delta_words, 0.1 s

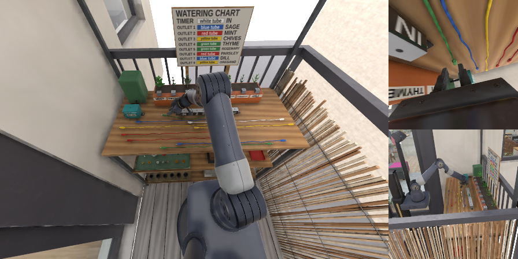R -166 648 616, -69 71 15, -19 2 -98, 26. Base. Camera 697, 0 81 58, 100 0 0

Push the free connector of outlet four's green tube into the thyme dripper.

R left 4 down 7 tipnear 1 cw 1 B500500500
